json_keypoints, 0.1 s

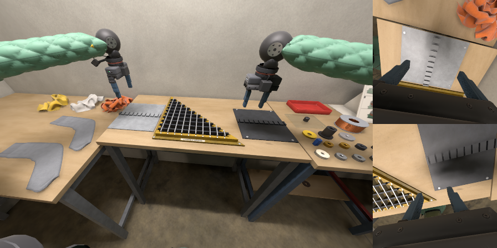R 639 -222 146, 0 0 -100, 0 -100 0, 55. L 716 392 148, 0 0 -100, 100 0 0, 110. Base. Head 6 39. Camera 146 10 415, 77 8 -63, 11 -99 0
{"right": {"points": [638.4, -222.6, 265.6, 638.9, -184.8, 145.8, 638.7, -259.6, 145.5]}, "left": {"points": [715.6, 392.5, 267.9, 780.7, 392.4, 147.9, 650.7, 391.9, 147.8]}, "base": [0.0, 0.0, 0.000], "head": [0.108, 0.673]}

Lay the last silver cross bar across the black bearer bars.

{"right": {"points": [650.1, -244.4, 265.7, 650.2, -187.3, 145.6, 650.1, -302.2, 145.9]}, "left": {"points": [715.8, 392.5, 267.8, 780.8, 392.4, 147.8, 650.8, 392.0, 147.7]}}
